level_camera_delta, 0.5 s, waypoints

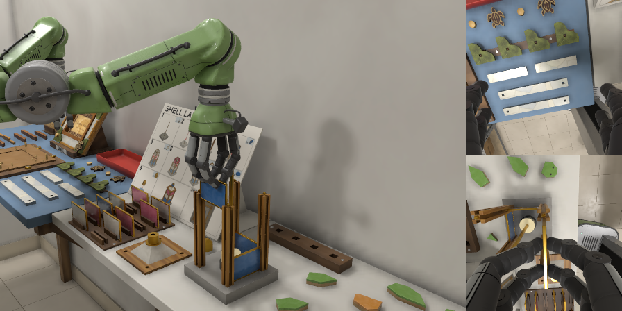R -35 323 870, -1 100 -1, -77 -1 -64, 0, tips 18 -7 146, 18 9 146, -18 9 146, -18 -7 146. L -520 338 1402, 0 100 0, 47 0 -88, 126, tips 18 74 147, 18 -74 147, -18 -74 147, -18 74 147. Base. Camera 561, 0 30 95, 100 -1 0

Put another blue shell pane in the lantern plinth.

R500572500508500490500t500509496i500487494m500488495r500512494 L500500500 B500500500
